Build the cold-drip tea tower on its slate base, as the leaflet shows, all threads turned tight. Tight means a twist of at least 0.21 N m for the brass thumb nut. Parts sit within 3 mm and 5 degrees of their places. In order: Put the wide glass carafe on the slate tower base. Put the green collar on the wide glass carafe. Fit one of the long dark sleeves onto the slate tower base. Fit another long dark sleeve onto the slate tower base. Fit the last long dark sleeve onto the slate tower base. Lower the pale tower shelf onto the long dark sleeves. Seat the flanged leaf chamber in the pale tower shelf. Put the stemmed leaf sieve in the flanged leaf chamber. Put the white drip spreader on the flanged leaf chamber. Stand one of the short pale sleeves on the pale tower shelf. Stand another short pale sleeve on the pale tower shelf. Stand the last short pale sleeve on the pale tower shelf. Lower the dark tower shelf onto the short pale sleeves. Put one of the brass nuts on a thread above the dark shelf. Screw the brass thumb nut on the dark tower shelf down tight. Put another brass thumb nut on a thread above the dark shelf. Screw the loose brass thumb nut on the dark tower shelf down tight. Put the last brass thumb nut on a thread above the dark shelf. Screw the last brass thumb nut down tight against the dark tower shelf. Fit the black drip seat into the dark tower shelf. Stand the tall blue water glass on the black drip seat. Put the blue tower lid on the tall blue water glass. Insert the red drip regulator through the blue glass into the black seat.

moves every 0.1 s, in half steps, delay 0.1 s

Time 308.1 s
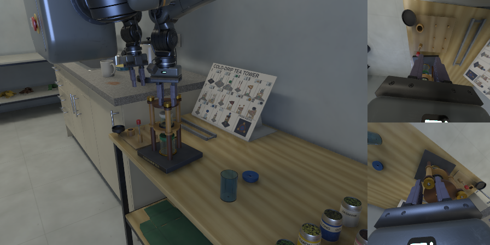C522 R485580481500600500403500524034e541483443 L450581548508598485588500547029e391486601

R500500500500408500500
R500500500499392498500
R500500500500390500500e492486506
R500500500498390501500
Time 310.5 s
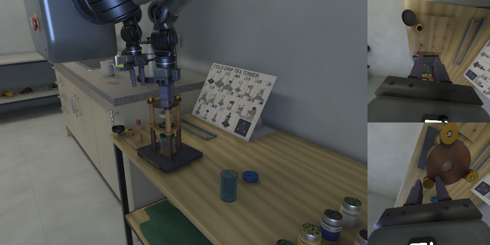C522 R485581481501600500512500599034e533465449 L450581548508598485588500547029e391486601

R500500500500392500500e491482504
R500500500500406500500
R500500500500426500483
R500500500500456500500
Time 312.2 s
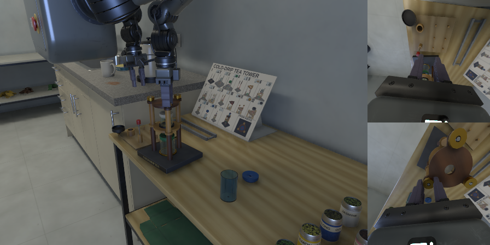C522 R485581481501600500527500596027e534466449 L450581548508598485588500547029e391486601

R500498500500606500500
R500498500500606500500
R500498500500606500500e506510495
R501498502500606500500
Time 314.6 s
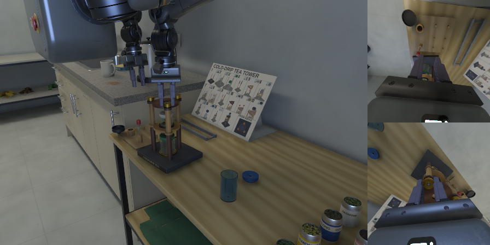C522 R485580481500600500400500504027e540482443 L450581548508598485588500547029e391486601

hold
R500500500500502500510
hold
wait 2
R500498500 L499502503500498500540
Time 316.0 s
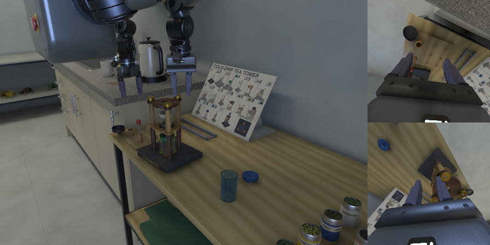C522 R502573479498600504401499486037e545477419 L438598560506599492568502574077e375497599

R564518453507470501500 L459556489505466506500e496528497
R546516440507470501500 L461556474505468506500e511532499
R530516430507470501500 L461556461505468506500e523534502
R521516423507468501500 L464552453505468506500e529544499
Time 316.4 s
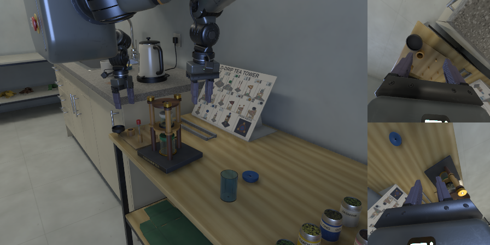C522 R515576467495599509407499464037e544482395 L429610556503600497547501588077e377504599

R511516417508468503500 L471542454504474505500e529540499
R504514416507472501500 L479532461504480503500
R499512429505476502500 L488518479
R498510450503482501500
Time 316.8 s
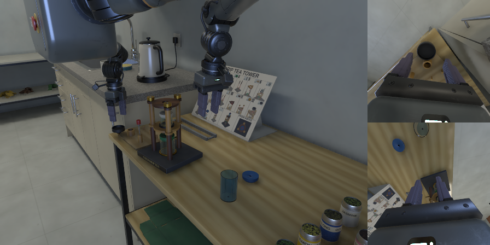C522 R517580449491599513417500444037e536487370 L423619547500600500530500595077e383511599

R499506474 L499498503500500500500
R500502491500498500500 L501498502
hold
R501500502
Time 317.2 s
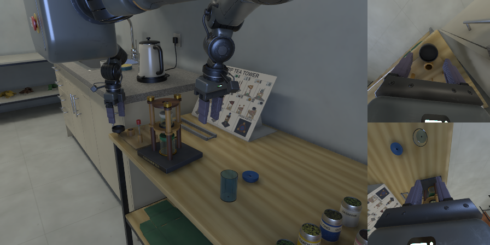C522 R517581444490599514420500439037e533489366 L423619547500600500530500595077e382511599

hold
hold
hold
L500516500
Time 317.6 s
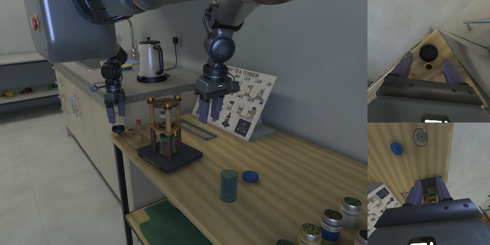C522 R517581444490599514420500440037e533489366 L423619547500600500530500595077e382511599

L500532500
L499540498
L500540500
L500538500
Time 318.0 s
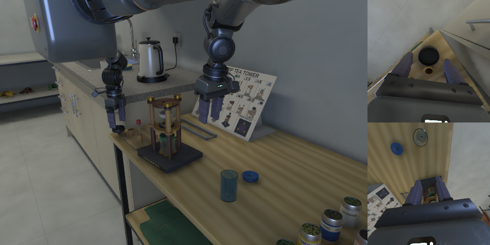C522 R517581444490599514420500440037e533489366 L423627547500600500530500595077e385515598

L500532500
L500518500
L500504500500498500500
hold
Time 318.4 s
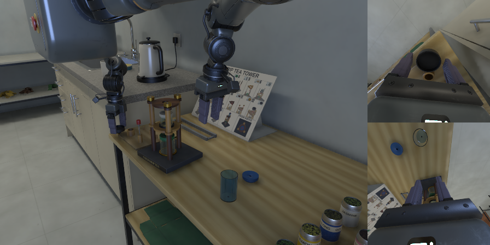C522 R517581444490599514420500440037e533489366 L423631547500600500529500596077e386517598

L500500500500500500477
hold
hold
hold
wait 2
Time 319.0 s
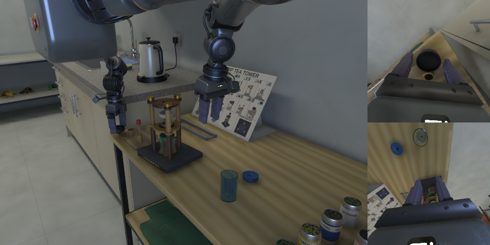C522 R517581444490599514420500440037e533489366 L423631547500600500529500596064e386517598

hold
hold
L500500500500500500495
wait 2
L500480500
L500460500
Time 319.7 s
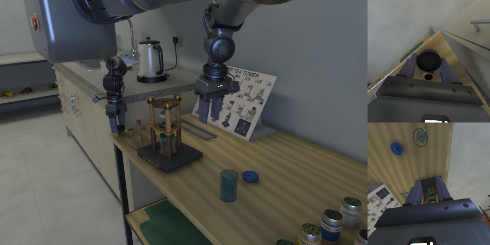C522 R517581444490599514420500440037e533489366 L423631547500600500529500596058e386517598

L501452502e493476503
L502450499e495476504
L512450497500504500500e505478506
L526450494500510500500
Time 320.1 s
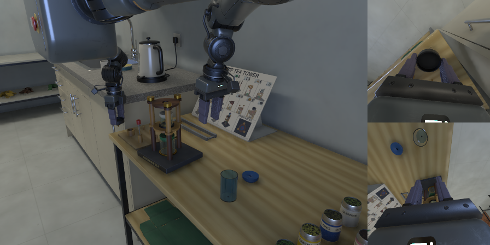C522 R517581444490599514420500440037e533489366 L423620547500600500530500596058e383512598

L550450489500518500500
L571450486498524501500
L583450484501528502500
L584448481501530502500
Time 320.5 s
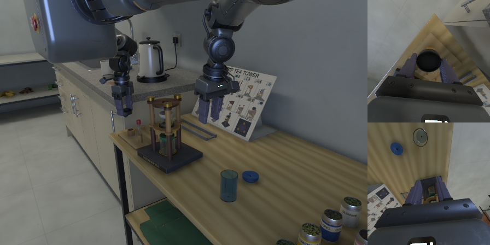C522 R517581445490599514420500440037e533489366 L438607544500600500546500589058e400508600

L584446477500530500500
L583444475500532500500e601452484
L580444468500532500500e603436479
Re500498500 L574442460500532500500e596432469
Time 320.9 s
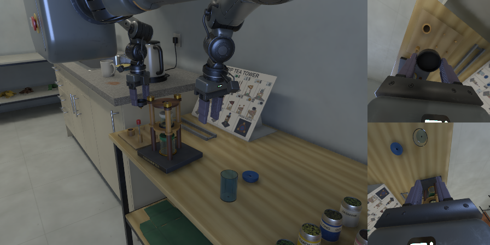C522 R517581445490599514420500440037e533489366 L456595538500600500566500575058e423498597

L565442451500532500500e589432464
L561442442500534500500e584438457
L553444434498534501500e578432446
L545444427498532501500e573434440
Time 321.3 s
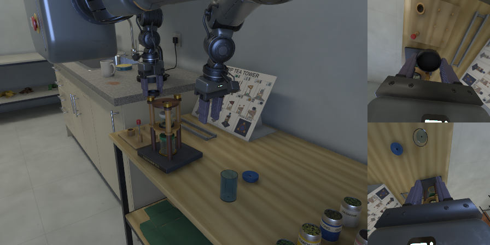C522 R517581444490599514420500440037e533489366 L470582526500600500583500556058e442483586

L537444424500530500500e564446440
L531446418499530498500e557454439
L529448417499530498500e552440428
L528452420500530500500e547442426
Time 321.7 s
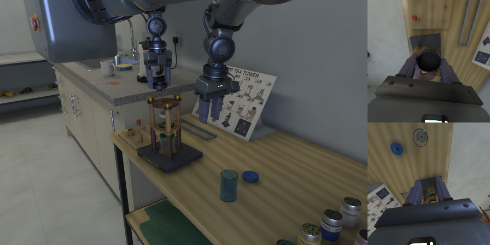C522 R517581444490599514420500440037e533489366 L476571510500600500593500538058e452475576

L523474429500528500500e540470436
L520500439498522501500e536496447
L511524463498512501500
L506536484
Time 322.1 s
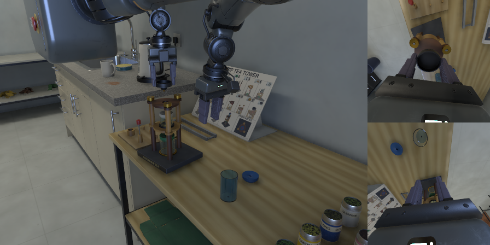C522 R517581444490599514420500440037e533489366 L481569495500600500598500519058e463468560

L503530496
L500516500
L500510500
L500508500
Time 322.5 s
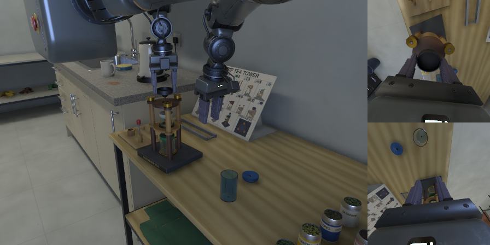C522 R517581444490599514420500440037e533489366 L482573495500600500598500519058e465472559

hold
hold
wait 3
L500504500
L501508502502502499500
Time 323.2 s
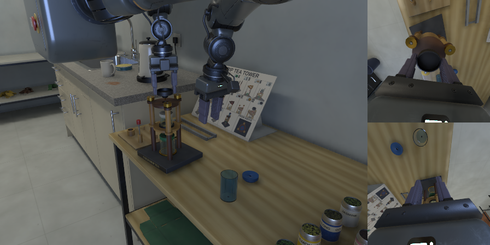C522 R517581444490599514420500440037e533489366 L482574495500600500598500519058e465472559

L501510502
L500510500
L500510500
L500510500
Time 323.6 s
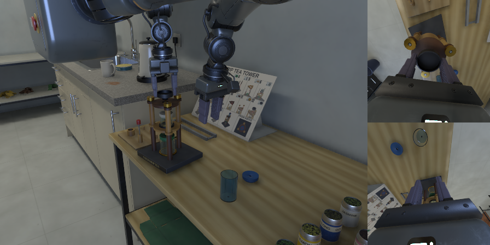C522 R517581444490599514420500440037e533489366 L482577495500600501598500518058e466474558

L500510500
L500510500
L500510500
L500510500
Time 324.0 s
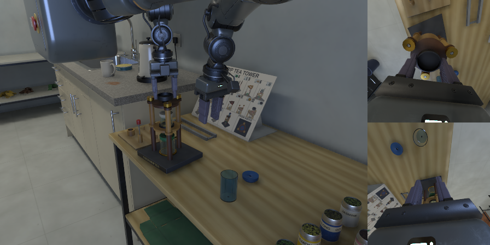C522 R517581444490599514420500440037e533489366 L482579495500600501598500519058e467475558

L500512500
L500512500
L500510500
L500510500
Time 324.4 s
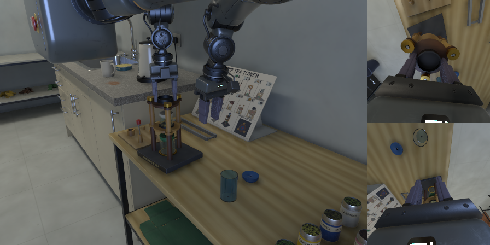C522 R517581444490599514420500440037e533489366 L482581495500600500598500518058e467477558

L500508500
L500500500
hold
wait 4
L500500500500500500510
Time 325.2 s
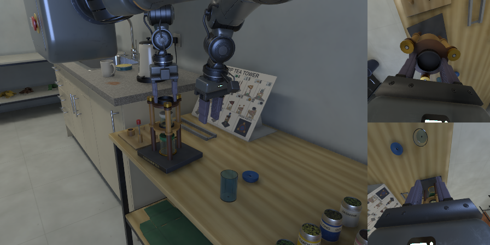C522 R517581444490599514420500440037e533489366 L482582495500600500598500518058e468477558

L500500500500500500505
hold
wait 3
R502502499500500500539 L500498500
R509518491497502499500 L500480500
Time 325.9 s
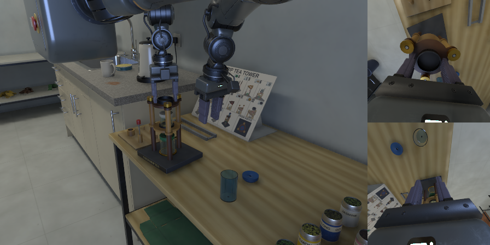C522 R517581444490599514420500440037e533489366 L482582495500600500598500518063e468477558

R519538480494504496500 L501460502
R532558469492504493500 L502442513500498500500
R538574459489506492500e500532496 L502436528
R541580456488506493500e500534500 L506456555497494499500
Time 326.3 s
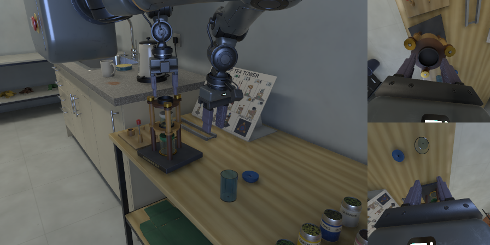C522 R522591439494599509419500442055e533493366 L482572497500600500598499519063e463470562

R542578458489506492500 L507484579495490498500
R536566465489506492500 L507506592493488499500
R526550472493504495500e499526503 L504516591493490499500
R515528484496502497500 L493522590495490498500e427516569
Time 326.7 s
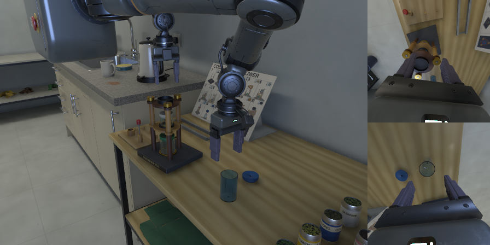C522 R530605431499600502416500445076e534498367 L483569512501600497597499525063e452470574

L476522587495488498500e419514566
L459522580494488496500e410516562
R500502500 L444524572494488496500
L431522560493486499500
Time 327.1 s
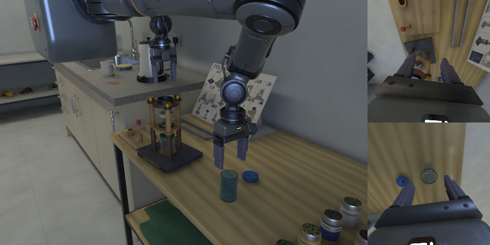C522 R532609429500600500416500446076e534500367 L477574533504600491594499535063e428475592

L424522550493486499500
L419520544495488498500
L418518537495490498500
L433514530495492498500e399520511
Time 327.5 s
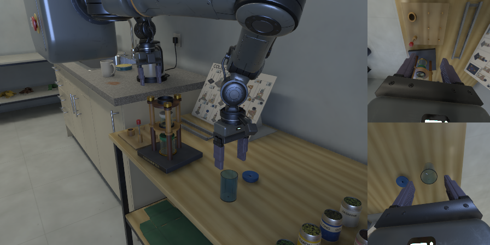C522 R532609429500600500416500446076e534500367 L460579544507599487590500544063e402482600

L451512522497494499500
L473506513
L491502504
L500500500500500500500
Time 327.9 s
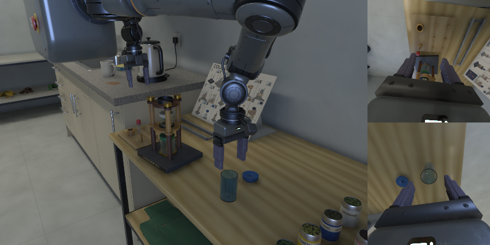C522 R531609429500600500416500446076e534500367 L450581548508599485588500547063e392484600

hold
hold
R499520503499500498500
R499542503
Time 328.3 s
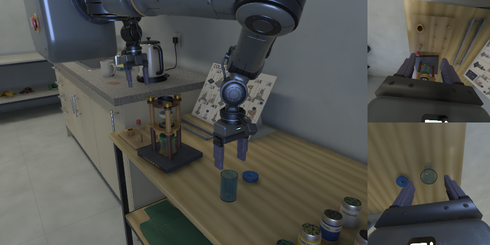C522 R532609429500600500416500446076e534500368 L450581548508599485588500547063e392485600

R499550503
R499548503
R500546500
R500540500
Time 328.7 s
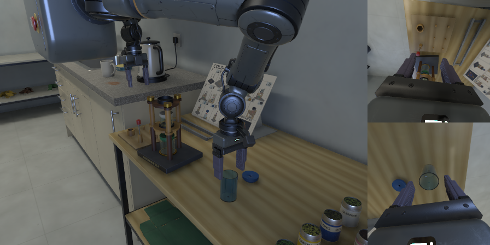C522 R531619430500600499416500446076e536504371 L450581548508599485588500547063e392485600

R500524500
hold
hold
R499500498500500500471
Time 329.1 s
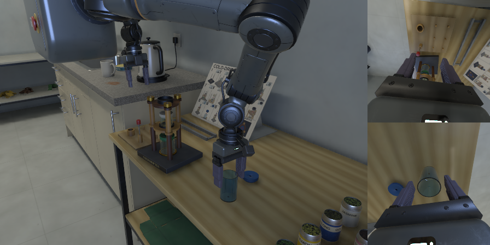C522 R531625430501600500416500446076e536507373 L450581548508599485588500547063e392485600

hold
R500500500
hold
hold
hold
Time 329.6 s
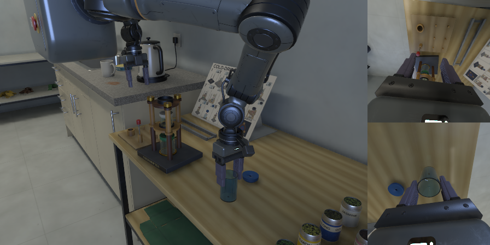C522 R531625430500600499416500446051e536507373 L450581548508599485588500547063e392485600

hold
hold
R500474500
R499446503
R499428512
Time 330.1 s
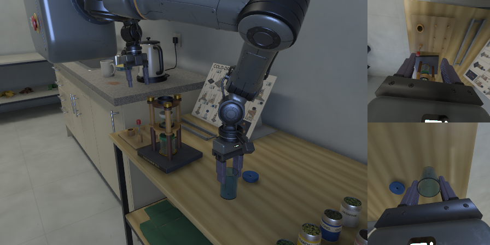C522 R531621430501600500416500446051e536506372 L450581548508599485588500547063e392485600

R498420523
R495418540
R491420555
R490428571e533468559
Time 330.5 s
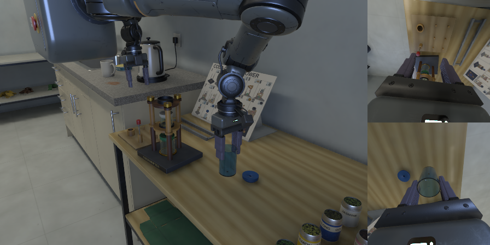C522 R530603436501600500416500446051e536500371 L450581548508599485588500547063e392485600

R489436583e538468577
R485442589500502500500e532470589
R482444591e528466591
R476444587e520454597
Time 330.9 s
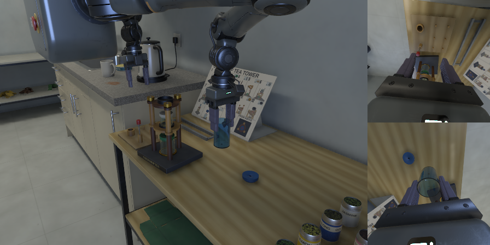C522 R527588457501600500415501447051e545491392 L450581548508599485588500547063e392485600

R469442584e512444594
R458442578501502502500e502436592
R450440571e494434588
R441440566e486430582
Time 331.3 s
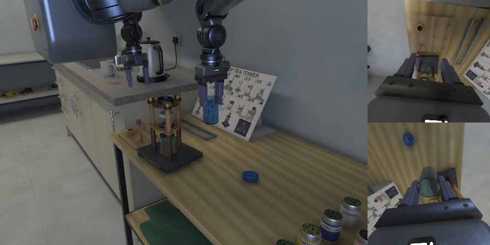C522 R519576473500600500415500448051e546482408 L450581548508599485588500547063e392485600

R432442557e478438579
R426444549e477450571
R422444545
R417444540500502500500
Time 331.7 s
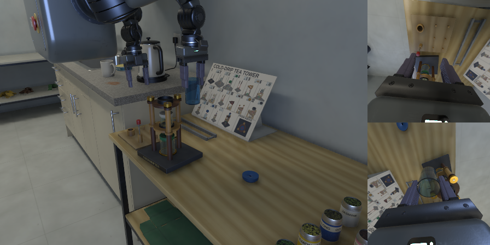C522 R502562486500600500415500448051e540466430 L450581548508599485588500547063e392485600

R418448537e463448562
R422466536e457450563
R431486531501500502500e462470559
R454516520
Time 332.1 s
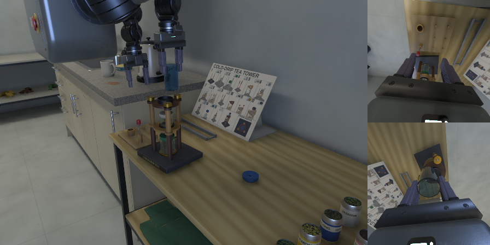C522 R485554494501600500414500449051e532457444 L450581548508599485588500547063e392485600

R478536510
R493532503
R498518501
R502510499
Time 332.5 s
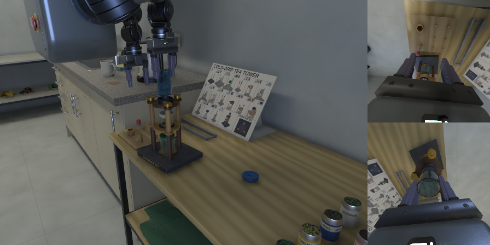C522 R482560495500600500414500449051e531461449 L450581548508599485588500547063e392485600

R502508499
hold
R500502500
hold
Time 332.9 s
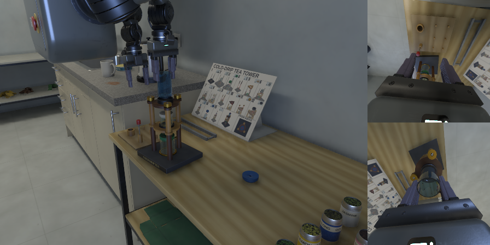C522 R482562495500600500414500449051e531462449 L450581548508599485588500547063e392485600

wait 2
R500502500
R499506503
R499508503
R500508500
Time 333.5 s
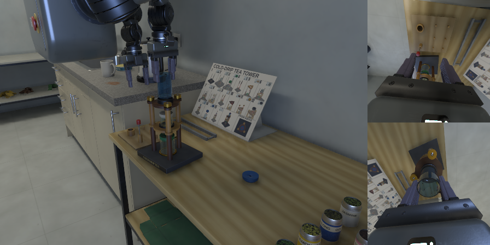C522 R482563495500600500414500449051e531462450 L450581548508599485588500547063e392485600

R500508500
R500508500
R500508500
R500510500
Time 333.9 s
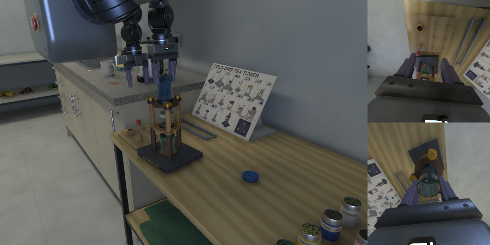C522 R482565495500600500414500449051e532464451 L450581548508599485588500547063e392485600

R500510500
R500508500
R500506500
R500500500
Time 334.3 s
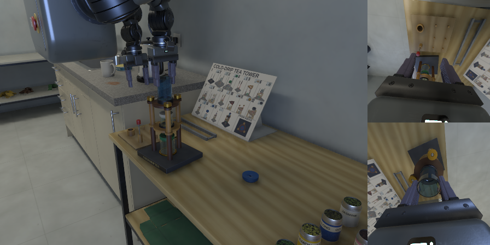C522 R482566495500600500414500449051e532465451 L450581548508599485588500547063e392485600

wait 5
R500500500500500500513
hold
hold
hold
hold
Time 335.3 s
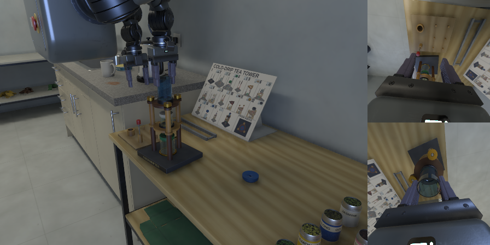C522 R482566495500600500414500449060e532465451 L450581548508599485588500547063e392485600

hold
R500498500
R500480500
R500456500
